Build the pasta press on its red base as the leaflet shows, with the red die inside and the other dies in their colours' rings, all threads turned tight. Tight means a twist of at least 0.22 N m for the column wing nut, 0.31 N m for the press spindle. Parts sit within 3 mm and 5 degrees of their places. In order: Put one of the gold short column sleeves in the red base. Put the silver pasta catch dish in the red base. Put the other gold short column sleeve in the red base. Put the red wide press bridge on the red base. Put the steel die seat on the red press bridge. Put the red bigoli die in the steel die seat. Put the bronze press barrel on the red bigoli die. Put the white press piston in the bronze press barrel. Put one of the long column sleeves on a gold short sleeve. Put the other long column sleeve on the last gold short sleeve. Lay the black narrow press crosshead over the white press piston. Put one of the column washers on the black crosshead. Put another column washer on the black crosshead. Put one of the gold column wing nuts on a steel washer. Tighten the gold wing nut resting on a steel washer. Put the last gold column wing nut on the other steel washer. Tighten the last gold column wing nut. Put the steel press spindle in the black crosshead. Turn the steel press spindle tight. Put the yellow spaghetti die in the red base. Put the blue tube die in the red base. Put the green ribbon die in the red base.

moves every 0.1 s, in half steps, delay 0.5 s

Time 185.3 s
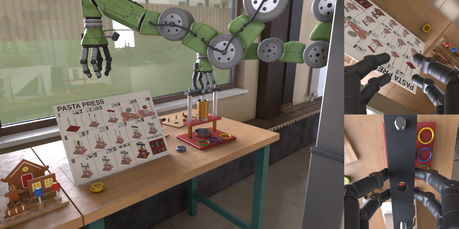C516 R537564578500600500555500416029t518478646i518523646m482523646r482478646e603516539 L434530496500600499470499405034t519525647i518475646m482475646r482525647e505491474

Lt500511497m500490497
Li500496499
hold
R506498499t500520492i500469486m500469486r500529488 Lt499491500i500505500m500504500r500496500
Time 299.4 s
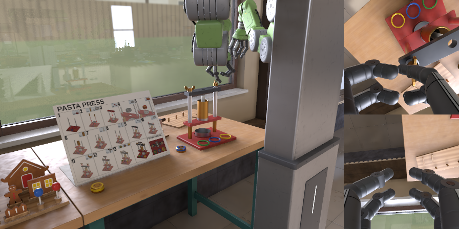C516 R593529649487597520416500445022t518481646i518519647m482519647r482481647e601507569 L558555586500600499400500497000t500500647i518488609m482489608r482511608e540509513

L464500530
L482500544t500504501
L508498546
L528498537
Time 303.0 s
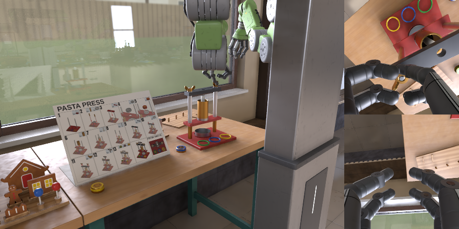C516 R593529649487597520416500445022t518481646i518519647m482519647r482481647e601507569 L551556584501600499400501496000t500499647i518489608m482489608r482511608e536512510

L546498514
L549498488t499499499
L540498466t499497499e518518481
L523498451e507530469
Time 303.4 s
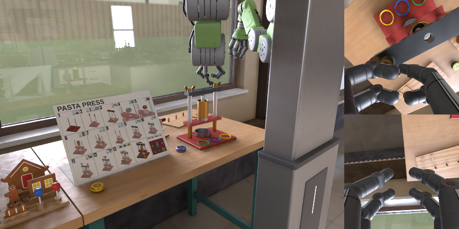C516 R592529649487597520416500445022t518481646i518519647m482519647r482481647e601507569 L548557592501600498400501496000t501502648i518489608m482489608r482511608e536508518

L502500443t500495499
L478502450t501497499
L462504461
L450504483
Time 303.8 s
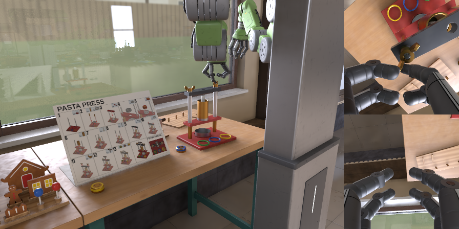C516 R593529650487597520416500445022t518481646i518519647m482519647r482481647e601507569 L557556592500600499400500496000t499504648i518489608m482489608r482511608e540507518

L448502507
L462500532t500504502
L480500545
L506498546t499505502
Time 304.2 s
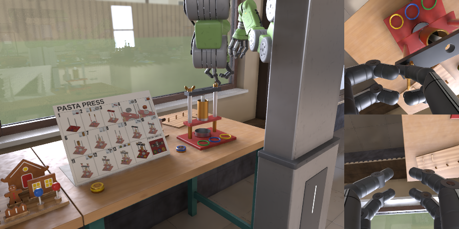C516 R593529649487597520416500445022t518481646i518519647m482519647r482481647e601507569 L555556583501600499400501497000t500496645i518489608m482489608r482511608e538513510

L526500537
L544498518t499502500
L549498496
L543498473t499498499
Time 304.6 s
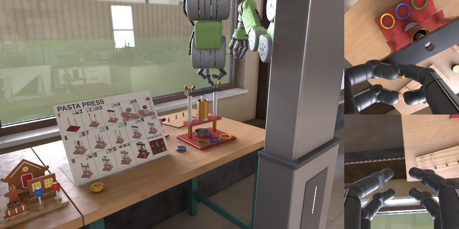C516 R592529649487597520416500445022t518481646i518519647m482519647r482481647e601507569 L547557588501600498400501496000t501498647i518489608m482489608r482511608e535510515

L532498457t500496498
L512498451t501495498
L496500453
L486502463t501497499
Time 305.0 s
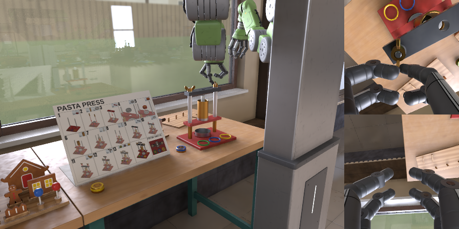C516 R593529650487597520416500445022t518481646i518519647m482519647r482481647e601507569 L554557594500600498400500496000t500504648i518489608m482489608r482511608e539507519

L485500471
L486484487
L486466502
L485462518t500504502
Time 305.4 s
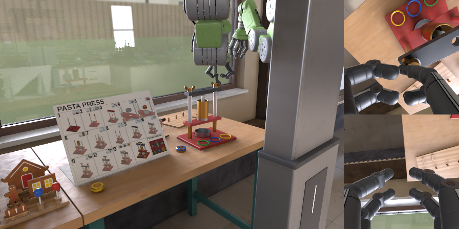C516 R593529650487597520416500445022t518481646i518519647m482519647r482481647e601507569 L558556587501600500400501496000t500501647i518489608m482489608r482511608e540510513

L483470526
L489484518
hold
L499498494
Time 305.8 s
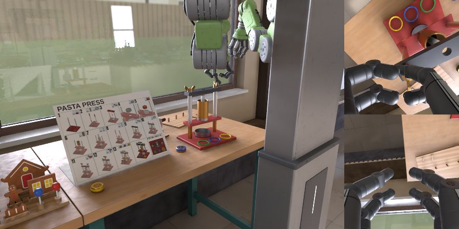C516 R593529649487597520416500445022t518481646i518519647m482519647r482481647e601507569 L556553584501600499400501497000t500498646i518489608m482489608r482511608e538509511

hold
Li500500501r500500501
Lt502511504i500497511m500496511r500503511
Lt507533508i500480531m500480531r500520531
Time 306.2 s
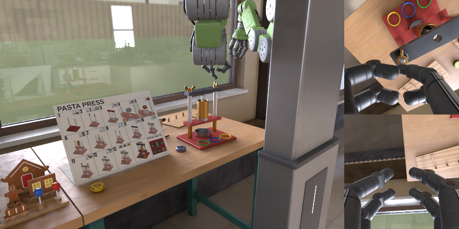C516 R593529650487597520416500445022t518481646i518519647m482519647r482481647e601507569 L554550588501600498400501496000t500500647i518489608m482489608r482511608e538505515

Lt513556505i500454538m500454538r500546538
Lt515558498i500444527m500444527r500556527
Lt511541494i500459510m500459510r500541510
Lt506523493i500477499m500476499r500524499
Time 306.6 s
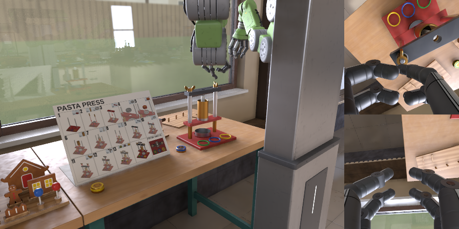C516 R593529649487597520416500445022t518481646i518519647m482519647r482481647e601507569 L554549588501600499400501496000t501502647i518488611m482489610r482512610e538505515

Lt503510496i500491498
hold
Lt501497499i500499499m500500499r500501499
Lt500494501i500508502m500509502r500492502
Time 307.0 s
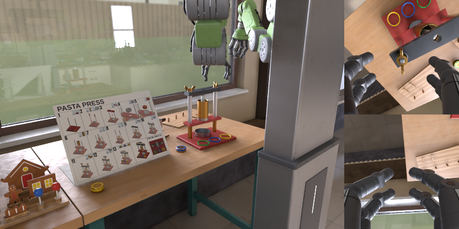C516 R593529649487597520416500445022t518481646i518519647m482519647r482481647e601507569 L554549588501600499400501496113t516564651i518435649m482436648r482565648e538505515

Lt500479506i500514504m500514504r500486504
Lt500479506i500514504m500514504r500486504
Lt500479504i500514503m500514503r500486503
Lt500487501i500514502m500514502r500486502
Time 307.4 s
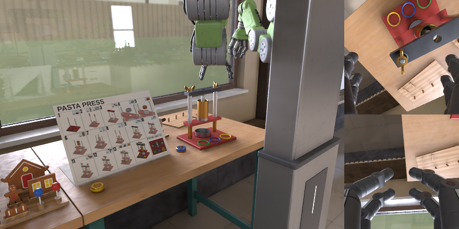C516 R593529649487597520416500445022t518481646i518519647m482519647r482481647e601507569 L554549588501600499400501496126t519573647i518427647m482427647r482574647e538505515

Lt500491501i500514502m500514502r500486502
Lt500491500i500514501m500514501r500486501
Lt500492499i500514500m500514500r500486500
Li500512500m500512500r500488500
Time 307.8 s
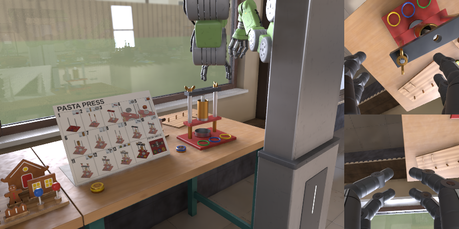C516 R593529649487597520416500445022t518481646i518519647m482519647r482481647e601507569 L554549588501600499400501496093t519551653i518441651m482442650r482559650e538505515

Lt500494498i500509499m500510499r500490499
Lt500492497i500507499m500507499r500492499
Lt500492497i500505499m500505499r500494499
Lt500492496i500505498m500505498r500495498
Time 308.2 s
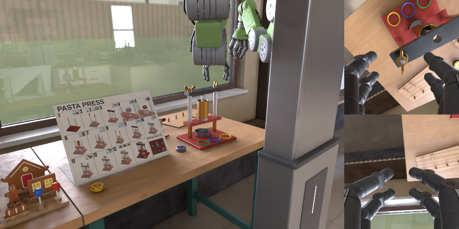C516 R593529649487597520416500445022t518481646i518519647m482519647r482481647e601507569 L554549588501600499400501496065t519539653i518458652m482458652r482543652e538505515

Lt500493497i500504498r500496498
Li500504498m500504498r500496498
L500500498t500498499i500504498m500504498r500496498
Li500505498m500504498r500496498
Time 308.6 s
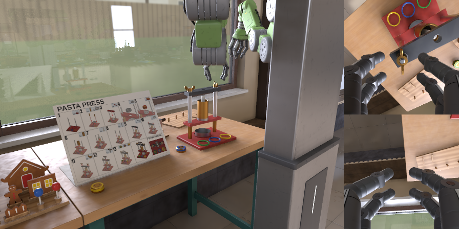C516 R593529649487597520416500445022t518481646i518519647m482519647r482481647e601507569 L554549588501600499400501496046t519529650i518467651m482468651r482532651e538505515

Li500504498m500504498r500496498
hold
hold
L499510496502492500500t500495500i500506500m500505500r500494500
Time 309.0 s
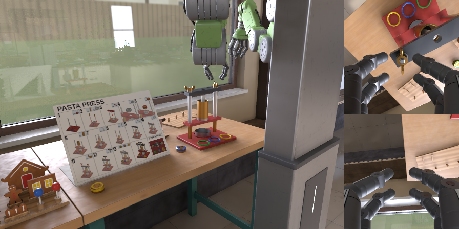C516 R593529649487597520416500445022t518481646i518519647m482519647r482481647e601507569 L554550588501600499400501496034t519523647i518473649m482473649r482527649e538505515

Re499498504 L497522495502484500500t500494498i500509497m500509497r500491497e500524500
L499532496502486500500t500499500i500502500m500502500r500498500
L499534496t500498500i500505499m500505499r500495499
L501522496t500491497i500514495m500514495r500486495
Lt500499500i500501500m500501500r500499500
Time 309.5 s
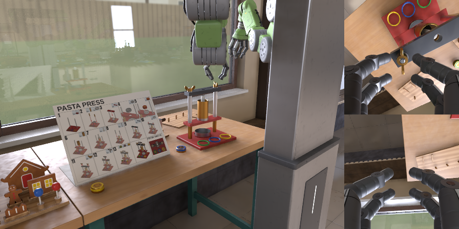C516 R593529649487597520416500445022t518481646i518519647m482519647r482481647e601507569 L554550588501600499400501496030t519523646i518477647m482477647r482523647e538506515

Lt500501501i500497501m500496501r500503501
L499498496i500492503m500492503r500508503
Lt500500501i500500502m500499502r500501502
Lt500496500i500503501m500503501r500497501
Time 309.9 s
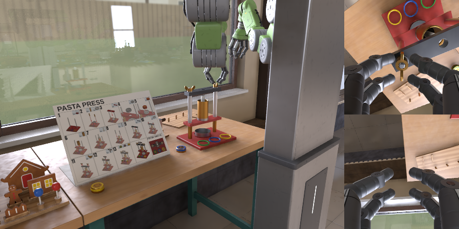C516 R593529649487597520416500445022t518481646i518519647m482519647r482481647e601507569 L553556588500600500401500488020t519519646i518483646m482483646r482517646e538511514

Lt500495500i500504500m500504500
Lt500495500i500506500m500505500r500495500
Lt500496500i500505500m500505500r500494500
Lt500495500i500505500m500505500
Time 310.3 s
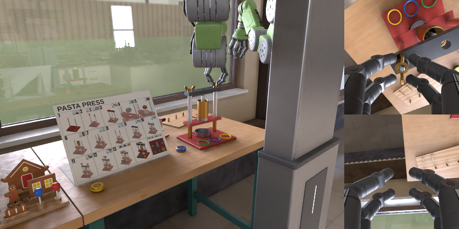C516 R593529649487597520416500445022t518481646i518519647m482519647r482481647e601507569 L554557588500600500401500489018t519518646i518483646m482483646r482517646e538511514

Lt500495500i500506500m500505500r500494500
Lt500495500i500506500m500505500r500497500
Lt500499500i500502499m500502500r500497499
Lt500491496i500514493m500513494r500486493
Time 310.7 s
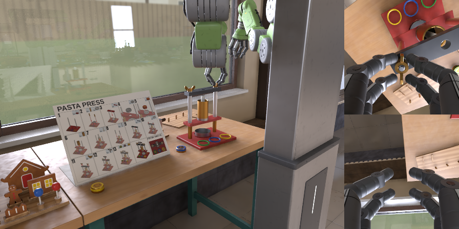C516 R593529649487597520416500445022t518481646i518519647m482519647r482481647e601507569 L553557588500600500401500488008t519512646i518488647m482487647r482513647e538511514

Lt500483491i500525485m500524486r500474486
Lt500478486i500532479m500531479r500468479
Lt500479487m500530481r500469480
hold
Li500531481r500470481
